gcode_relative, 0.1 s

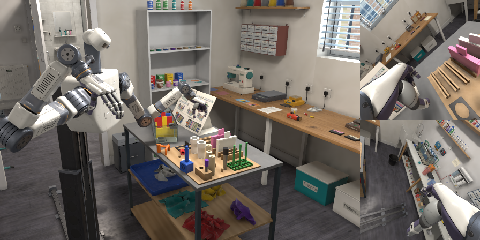R 320 -420 526, 0 0 -100, 100 0 0, 96, tips 15 -12 123, 21 106 124, 4 106 125, -13 107 122, -28 104 102. L 450 597 200, 0 0 -100, -80 -61 0, 41, tips 15 -8 124, 15 -85 126, 6 -43 74, -10 -40 66, -22 -39 60. Base. Camera 852 -1395 869, -25 91 -33, 97 26 -1

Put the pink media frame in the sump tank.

T2 G91 G1 X19.5 Y-12.8 Z-0.4 A-0.2 B0.1 C0.6 S41.1
